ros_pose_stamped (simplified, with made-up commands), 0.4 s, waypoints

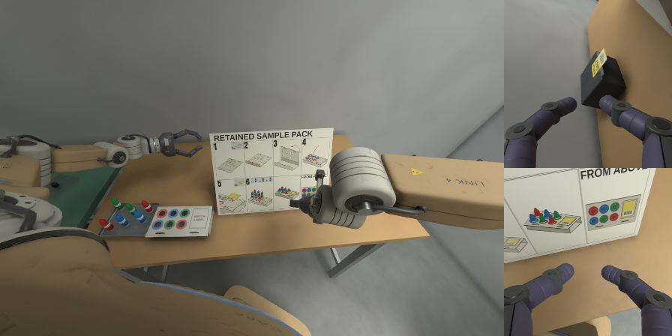R 421 11 126, 52 14 -84, 28 -96 1, 28, tips 0 -23 146, 0 22 146. L 507 496 150, 80 -54 -26, -44 -23 -87, 23, tips 0 20 146, 0 -20 146. Base. Camera 93 40 577, 63 31 -71, 44 -90 0
right_pose: {position: {x: 0.4214, y: 0.0108, z: 0.1262}, orientation: {x: -0.950, y: -0.139, z: -0.276, w: 0.036}}
right_gripper: {position: 0.0284}
right_thumb: {thumb_x: 0.0000, thumb_y: -0.0230, thumb_z: 0.1462}
right_index: {index_x: 0.0000, index_y: 0.0220, index_z: 0.1462}
left_pose: {position: {x: 0.5071, y: 0.4957, z: 0.1503}, orientation: {x: -0.520, y: 0.600, z: -0.588, w: 0.157}}
left_gripper: {position: 0.0233}
left_thumb: {thumb_x: 0.0000, thumb_y: 0.0204, thumb_z: 0.1457}
left_index: {index_x: 0.0000, index_y: -0.0195, index_z: 0.1464}
base: {forward: 0.0000, left: 0.0000, turn_left: 0.000}

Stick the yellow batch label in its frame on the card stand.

right_pose: {position: {x: 0.4215, y: 0.0106, z: 0.1262}, orientation: {x: -0.950, y: -0.139, z: -0.276, w: 0.036}}
right_gripper: {position: 0.0286}
right_thumb: {thumb_x: 0.0000, thumb_y: -0.0232, thumb_z: 0.1461}
right_index: {index_x: 0.0000, index_y: 0.0223, index_z: 0.1463}
left_pose: {position: {x: 0.5977, y: 0.3756, z: 0.0943}, orientation: {x: -0.543, y: 0.579, z: -0.582, w: 0.176}}
left_gripper: {position: 0.0232}
left_thumb: {thumb_x: 0.0000, thumb_y: 0.0205, thumb_z: 0.1456}
left_index: {index_x: 0.0000, index_y: -0.0204, index_z: 0.1470}
base: {forward: 0.0000, left: 0.0001, turn_left: 0.000}
